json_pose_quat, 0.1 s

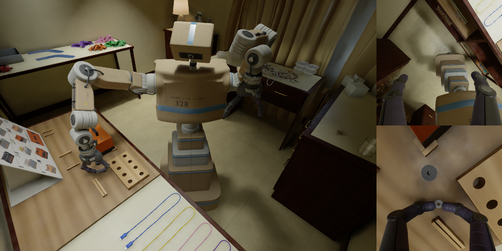R 398 -479 820, 0 0 -100, 0 100 0, 11, tips 0 -15 131, 0 12 131. L 371 173 1114, 0 0 -100, 0 -100 0, 126, tips 0 75 146, 0 -74 147. Base. Camera 965 -116 1556, -77 8 -64, 9 100 2
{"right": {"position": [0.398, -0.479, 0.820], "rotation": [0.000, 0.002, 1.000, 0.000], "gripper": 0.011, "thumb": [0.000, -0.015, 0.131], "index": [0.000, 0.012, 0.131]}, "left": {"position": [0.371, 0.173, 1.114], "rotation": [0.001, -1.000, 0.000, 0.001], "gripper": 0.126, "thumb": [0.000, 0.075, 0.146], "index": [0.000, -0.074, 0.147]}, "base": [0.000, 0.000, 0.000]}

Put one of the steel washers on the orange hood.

{"right": {"position": [0.399, -0.479, 0.836], "gripper": 0.000, "thumb": [0.000, -0.011, 0.128], "index": [0.000, 0.008, 0.129]}}
